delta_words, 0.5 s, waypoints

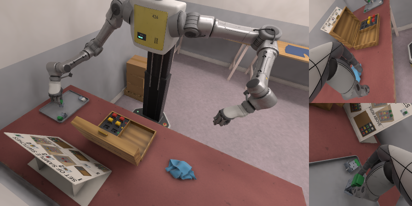R -598 761 698, -14 99 -3, 18 0 -98, 15, tips 15 28 135, 17 71 135, 7 47 79, -11 44 70. L 417 585 454, -1 100 0, 99 1 11, 21, tips 14 -25 134, 17 -76 136, 7 -47 80, -11 -44 71. Base. Camera 847, 7 71 70, 100 -10 0

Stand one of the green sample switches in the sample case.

R right 95 up 79 near 41 ccw 11 close 2t500502500i500499500m500500500r500500500 L right 0t500500500i500500500m500500500r500500500 B500500500
